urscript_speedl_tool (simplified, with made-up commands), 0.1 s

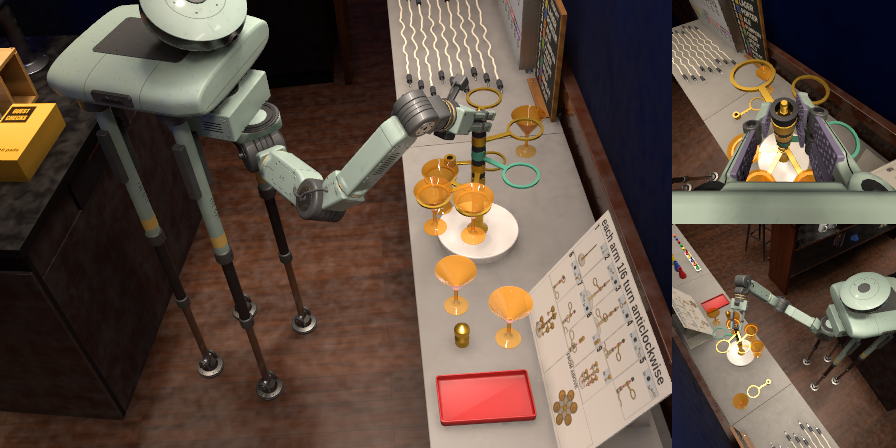R 188 984 1278, 57 56 60, 72 0 -69, 29. Base. Camera 2209, -9 70 71, 99 12 0

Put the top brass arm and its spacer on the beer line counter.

speedl(in_tool([0.058, 0.000, -0.039, 0.00, 0.00, 0.00]), a=5)
rq_move(255)
set_base([0.000, 0.000, 0.00])
